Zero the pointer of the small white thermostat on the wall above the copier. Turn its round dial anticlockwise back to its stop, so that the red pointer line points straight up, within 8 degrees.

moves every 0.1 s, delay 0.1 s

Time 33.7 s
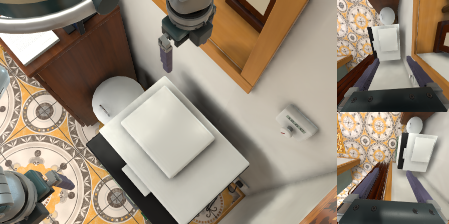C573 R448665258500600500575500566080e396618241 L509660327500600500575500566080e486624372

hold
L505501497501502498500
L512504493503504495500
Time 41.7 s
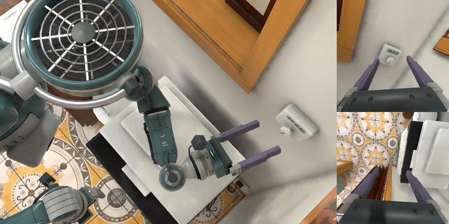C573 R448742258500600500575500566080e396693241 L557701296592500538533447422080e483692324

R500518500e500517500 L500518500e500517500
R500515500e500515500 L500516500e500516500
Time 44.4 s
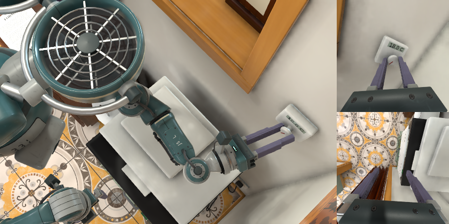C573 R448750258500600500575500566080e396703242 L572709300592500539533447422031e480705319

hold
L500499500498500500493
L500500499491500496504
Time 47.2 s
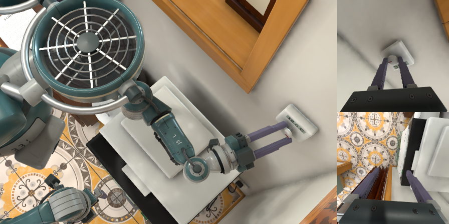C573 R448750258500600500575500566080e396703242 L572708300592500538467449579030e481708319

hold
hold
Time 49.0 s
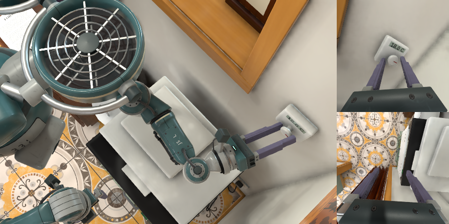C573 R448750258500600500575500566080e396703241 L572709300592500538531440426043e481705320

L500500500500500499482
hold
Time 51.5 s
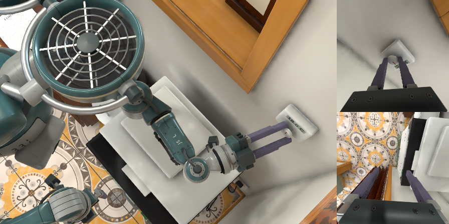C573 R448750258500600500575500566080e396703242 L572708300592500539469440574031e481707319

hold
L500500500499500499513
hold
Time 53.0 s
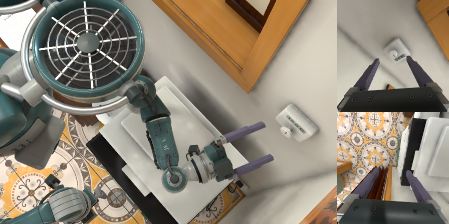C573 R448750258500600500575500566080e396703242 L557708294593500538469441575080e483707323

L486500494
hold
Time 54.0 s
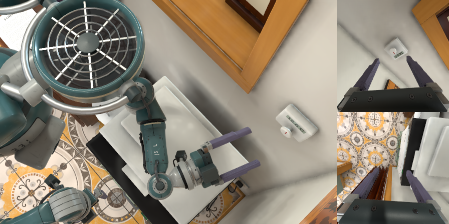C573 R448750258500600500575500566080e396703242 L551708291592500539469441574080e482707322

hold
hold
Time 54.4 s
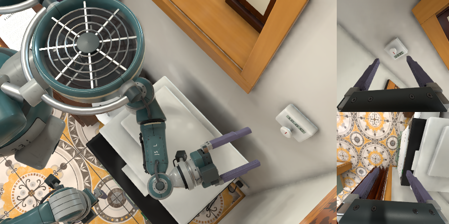C573 R448750258500600500575500566080e396703242 L551708291592500539469441574080e482707322

done
